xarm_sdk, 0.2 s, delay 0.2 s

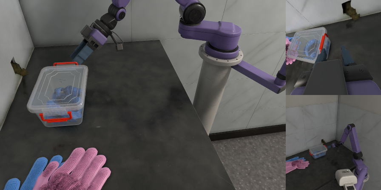R 495 -222 90, 79 2 -61, -16 -96 -24, 50. Camera 680 451 495, -44 -62 -65, -83 56 2
arm.set_servo_cartesian([494.9, -221.9, 90.4, -158.0, -49.1, -26.6])
arm.set_gripper_position(451)

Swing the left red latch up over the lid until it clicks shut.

arm.set_servo_cartesian([497.7, -216.5, 94.3, -158.0, -49.2, -26.6])
arm.set_gripper_position(452)
